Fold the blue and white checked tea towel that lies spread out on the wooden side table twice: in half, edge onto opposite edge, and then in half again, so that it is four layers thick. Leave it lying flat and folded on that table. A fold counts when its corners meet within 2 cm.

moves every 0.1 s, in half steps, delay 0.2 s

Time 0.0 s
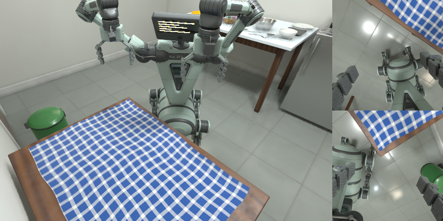C540 R444595444500600500400500500116e398557511 L531589400500600500400500500116e583545464

hold
R500496500 L500494500
R500482500e500482500 L500482500e500482500
R500466500e500464500 L500466500e500464500
R501454502e500456500 L500454500e500456500
R500448500e503454501 L500448500e497458499
R500452500e502456499 L500452500e497458499
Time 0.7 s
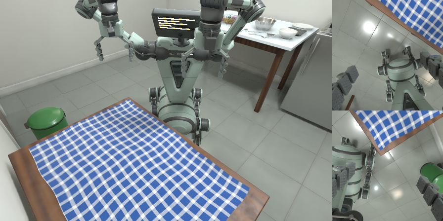C540 R444590444500600500400500500116e398553511 L531583400500600500400500500116e583541464

R500458500e500458500 L500458500e498458501
R500460500e500460500 L500460500e500458500
R500464500e498460501 L498464501e502460499
R500476500e496466500 L500476500e506462499
L500492500
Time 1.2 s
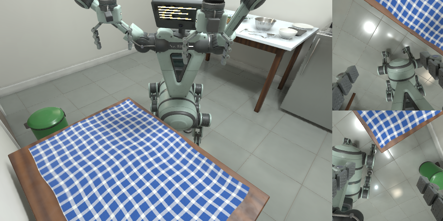C540 R444577444500600500400500500116e398541511 L531570400500600500400500500116e583530464

hold
hold
R500496500
hold
R498502496500504500495 L498504495498500501495
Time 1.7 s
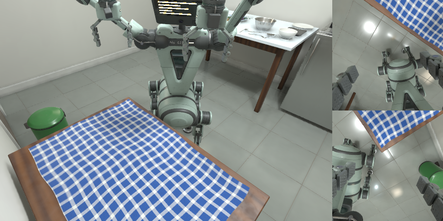C540 R444575444500600500400500500116e398537511 L531569400500600500400500500116e583525464

R492512488498518501500 L494514476494502501500
R486522480499532503490 L489524461490504502490
R482526475499536503500 L486528454487506501500
R484526474499536503493 L486528454487506501489
R485524476499536503500 L486528456487506501500
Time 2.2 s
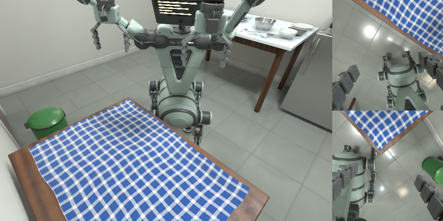C540 R442578442499600500401499513109e398537511 L529571395499600496400499501112e583526462

R485524476497536503495 L486528456488504503495
R483524477497536503500 L486528456488504503500
R485526476499536503495 L486528456487506501495
R484524474499536503500 L486528456487506501500
R484524474499536503495 L486528454487504501496
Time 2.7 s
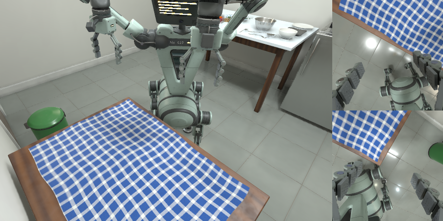C540 R438585435496600499411497546097e400535509 L525579383497599485400498506096e580531457

R485524476496536502500 L486528456487504501500
R483526477496536502495 L486528456486506502495
R483526477499534503500 L488528455486506504500
R485524476499534503495 L486528456488504503495e501530478
R485524476497536503500e503502479 L486530456487504501500
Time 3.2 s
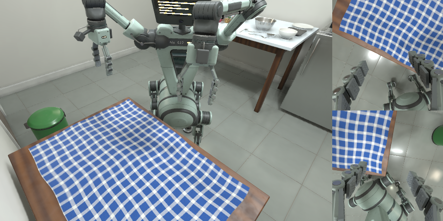C540 R433592427494600500435496576082e402533506 L521588369494596473401497512083e578536452

R484524474497536503496e496510476 L486530456487504501495
R485526476499536503500e502506475 L486528456487506501500
R485526476499536503495e505502478 L486528456488506503496
R485524476497536503500e501508478 L488530455488504503500
R484524474497536503495e496514476 L487528453486504502495
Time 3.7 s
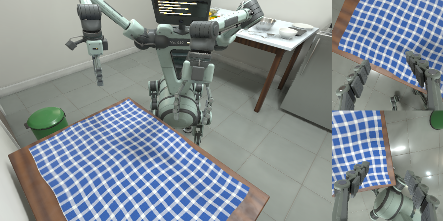C540 R429600421491600502465495594072e404533499 L517596357491592463402497517071e576543447

R484526474498536501500 L486530456487506501500
R485526476498534501496 L486528456487506501495
R485524476497534503500e502508475 L486528456488504503500
R485524476497536503495e497516473 L486528456488504503495
R482526475499536503500e502512475 L486530456486506502500
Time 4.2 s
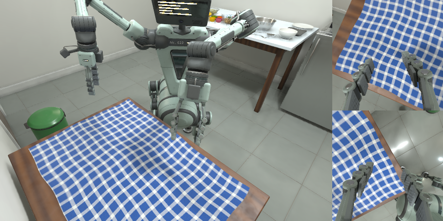C540 R424606414490599504499496600059e404535493 L514604344487587453403498522059e572551442

R482526475499536503495e506508475 L488530455486506502496
R484524474497536503500e502514475 L488530455487504501500
R485524476497536503495e497520475 L486528454487504501495
R483526477498536501500 L486528454487504501500
R485524476498536501496 L486528456488506503495
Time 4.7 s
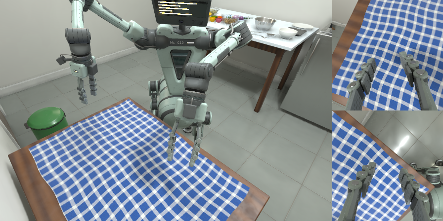C540 R420613407489599506530498595049e405539485 L511612333483582445404498527050e567560438

R484524474499536503500e503516472 L486530456488506503500
R486522478497530503500e496522476 L488526459487504501500
R491514489499516503500e495514489 L492514477
L498502495
hold
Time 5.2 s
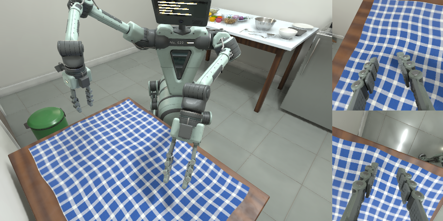C540 R416620401489599509561500579040e405543478 L507620320479575437405500532040e559573434

R500500500
R500510500 L502510499
R498538501 L503538497
R496564500 L505564496
R497570497 L502570495
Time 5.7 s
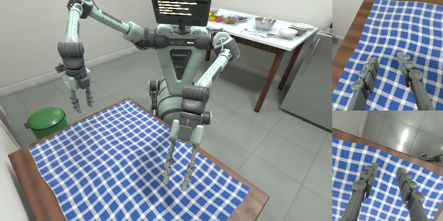C540 R416621401489599509561500579040e405544477 L507622320479574436405500531040e559574434

R499560498 L503560497
R500550500 L500550500
R500538500 L500538500
R500520500 L501520502
L501510502
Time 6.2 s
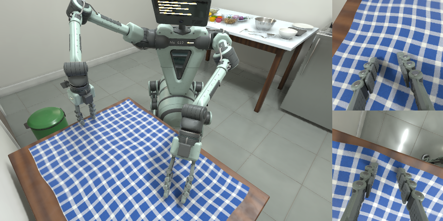C540 R415638400489599509561500579040e404549473 L507638319479574436405500531040e559582433

hold
hold
R500508500500500500490
R500508500500500500490
R498510501500500500490
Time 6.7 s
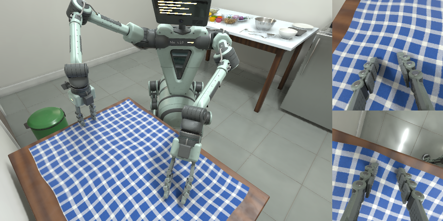C540 R415639400489599509561500579040e404550473 L507638319479574436405500531040e560583433

hold
R497512499500502500490 L500510500
R497514499500502500490
R497514499501500502490
R497516499501500502490
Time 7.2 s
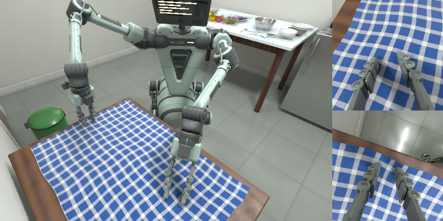C540 R415639401490599508562500579030e403550473 L508638319479574436405500531040e560583433

hold
R497516499499500503490
R496514500499500503490
R496516500500500500490
R496516500500502500490
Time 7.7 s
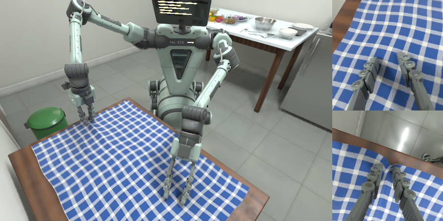C540 R416639401489599508561500579021e404550473 L508638319479574436405500531040e560583433

hold
R496514500501500502493
R496514500501500502495
R496514500501500502495
R496514500501500502495
hold
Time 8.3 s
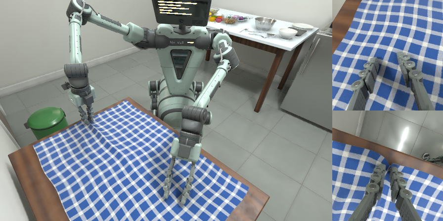C540 R416639400490599508561500579011e403550473 L508638319479574436405500531040e560583433

hold
hold
hold
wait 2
R506500517 L507508516e535482499
R514492535 L518506534e563462498
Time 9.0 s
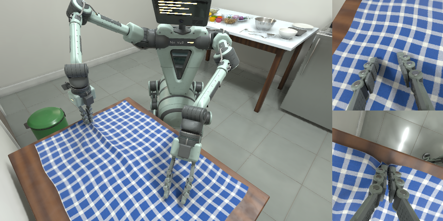C540 R415639400490599508561500579003e403550473 L508638319479574436405500531040e560583433

R522490549501500502495 L524506548e572454503
R526494556 L528506556e570448510
R529498564 L531506563e568448513
R533500568 L533506568e571458516
R535500572 L536506574e572466518
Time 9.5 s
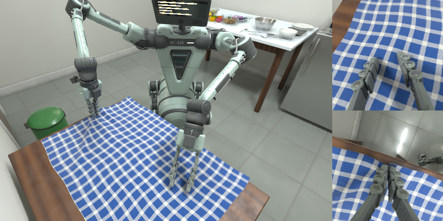C540 R420638412489599508561501579002e400548481 L513638330479574436405500531040e574573434

R535500572 L536506574e574478519
R533502573 L535506572e567480522
R532502571 L536506569
R532500565 L533506564
R528500557 L529506559
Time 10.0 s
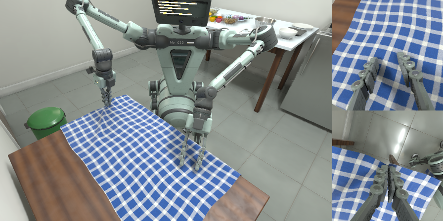C540 R430638432489599508561501579001e395546493 L522638349479573436405500531040e594563439

R522502549 L525506550e542498516
R518502540 L520502539e541510512
R510500522 L514482522e527500512
R503500507 L507458506502496499500
L505452491503484501500
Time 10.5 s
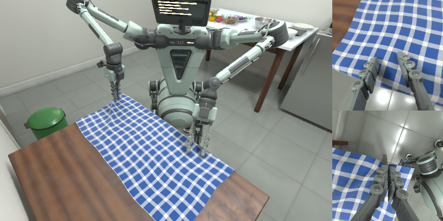C540 R437638446489599508561501579001e393546501 L528638363479574436405500531040e606561444

L510464482505472502500
L512476479507466501500
L512484479507466501500
L514490478505466502500
L515496475505464502500
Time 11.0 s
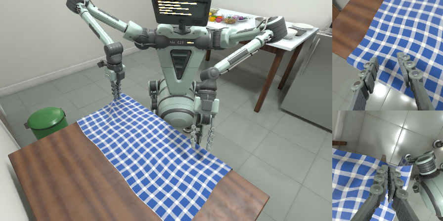C540 R437638446489599509561500579001e393546502 L531629360490576436401498514040e603556445

L515496475505464502500
L514496478505464502500
L514496478505464502500
L513498476507466501500
L515498475507466501500
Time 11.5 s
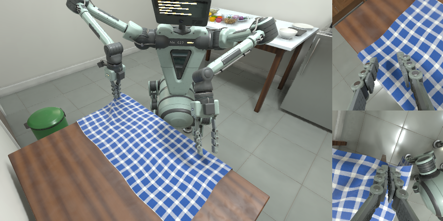C540 R437638446489599509561500579001e393546502 L535627353509580441402496480040e593556442

L515498475504464500500
L513498476504464500500
L513498476505466502500
L515498475505466502500
L515498475504466500500
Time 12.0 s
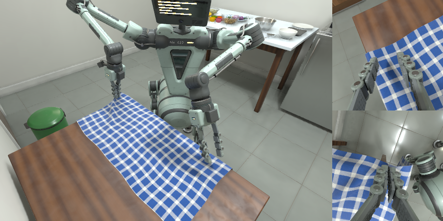C540 R437638446489599509561500579001e393546502 L539626346528584454417498445040e579561437

L514500474504466500500
L515500475504468500500
L509500487503478501500
hold
hold
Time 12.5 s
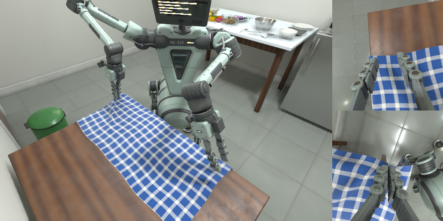C540 R437638446489599509561500579001e393546502 L543626340539587470437501422040e560573434

hold
hold
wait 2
L500504500
L502522504
L501542506
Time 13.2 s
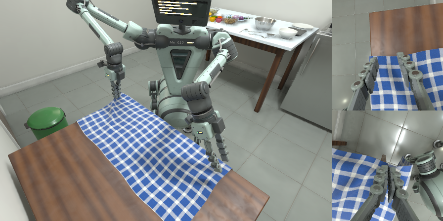C540 R437638446489599509561500579001e393546502 L543626340540587470439500421040e557575435

L501548506
L499544503
L501536502
L500528500
L500516500
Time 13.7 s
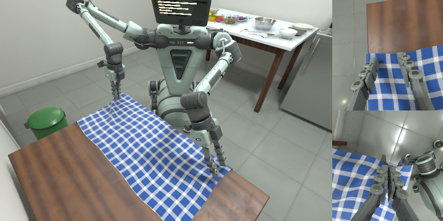C540 R437638446489599509561500579001e393546502 L543636341540587470439500421040e561577433

hold
hold
hold
hold
hold
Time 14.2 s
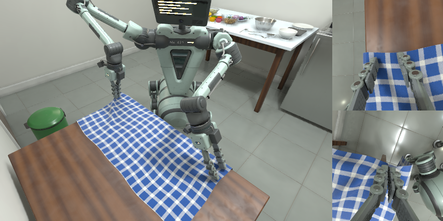C540 R437638446489599509561500579001e393546502 L543638341540586469439500421040e561578433

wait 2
L498510501501500502490
L498512501501500502490
L498512501500500500490
L498514501
L497516499501502502490
L499516498501502502490
L500518500503500501490
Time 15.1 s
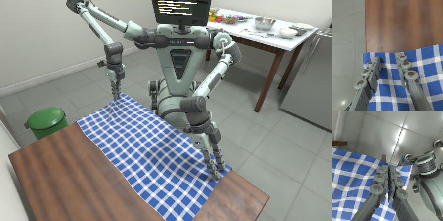C540 R437638446489599508561500579001e393546502 L543638341540586469439500421031e561578433

L498518501503500501490
L497518499501500502492
L497516499501500502495
hold
hold
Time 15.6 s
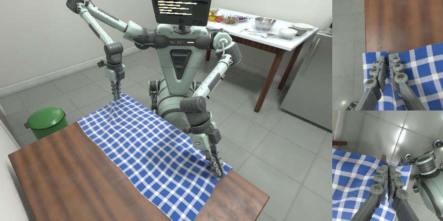C540 R437638446489599508561500579001e393546502 L543639341540586469439500421006e561578433

L500514500
hold
hold
hold
hold
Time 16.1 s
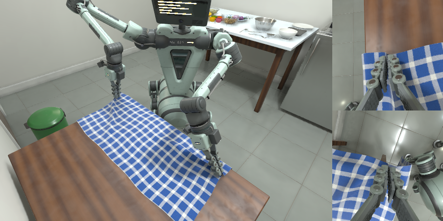C540 R437638446489599508561500579001e393546502 L543639341540586469439500421002e561578433

hold
hold
hold
hold
hold
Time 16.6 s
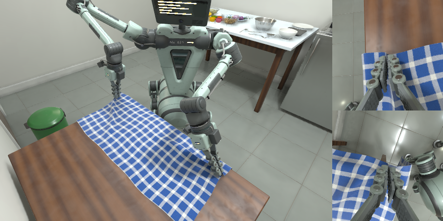C540 R437638446489599508561500579001e393546502 L543639341540586469439500421002e561578433

R510484484500500500535 L500506500
R523470468500500500537 L500498500
R534478458 L500498500
R537496455500500500539
R532510459
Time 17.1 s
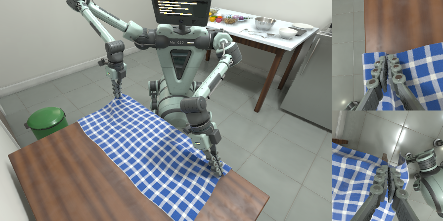C540 R440634442489599509561500579002e395543499 L543639341540586469439500421002e561578433

R524518467
R513526481 L500498500
R508528490 L502498499
R509518487e500514480 L507496490497500503500
R514506478e499516478 L516494482494500507500
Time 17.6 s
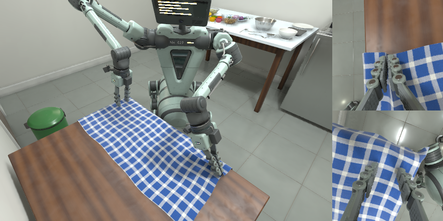C540 R447638433488599509561500579040e404539486 L543638341540587469439500421002e561578433

R520506471e504518470 L524496471491500509500
R525506464e507520462 L530498464488500512500
R529506463e510522458 L533500461488500512500
R529506463e518514461 L531500462488500512500
R523506468e516508468 L525500469490500511500
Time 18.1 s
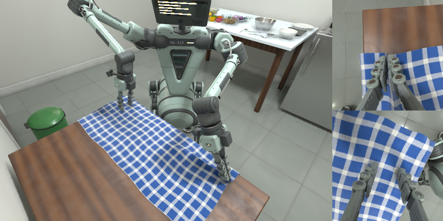C540 R452639426489599509561500579040e405543478 L549637334533587463439489421002e567577433

R516502477e508510479 L521500477493500508500
R504484494e491512500 L509500487
R493462510e479504523
R479448527
R470452540
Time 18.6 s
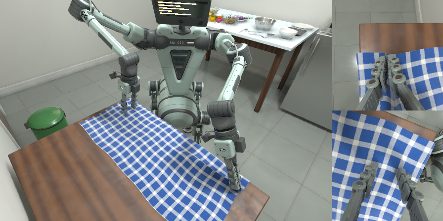C540 R457637420489599509561500579040e408547471 L554637328527586457440480422002e572579432

R461466551 L500502500
R460480551 L500502500
R475492531
R492498510
hold
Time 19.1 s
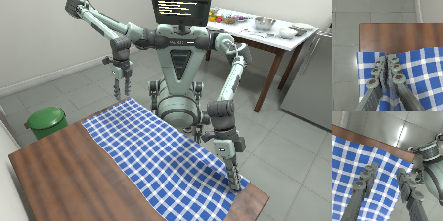C540 R448626432489599508561501579040e397548486 L554637328527586457440480422002e571579432

L500500500
hold
hold
hold
hold
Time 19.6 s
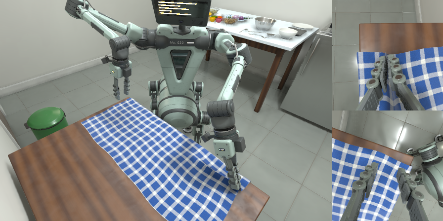C540 R447626433489599508561500579040e397548487 L554637328527586457440480422002e571579432

hold
hold
hold
R514518511
R526538519
R523544516
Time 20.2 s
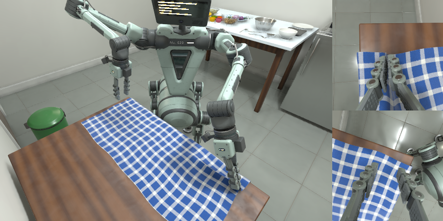C540 R447626432489599508561500579040e397548487 L554637328527586457440480422002e571579432

R511542510
R504538505
R500530500e495516489
R500518500e493512494
hold
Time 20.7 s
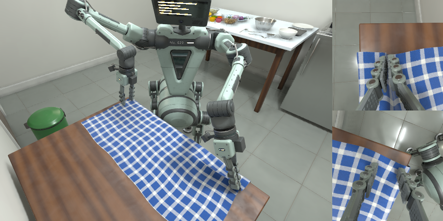C540 R452637436488599509561500579040e398549483 L554637328527586457440480422002e571579432

hold
hold
hold
hold
hold
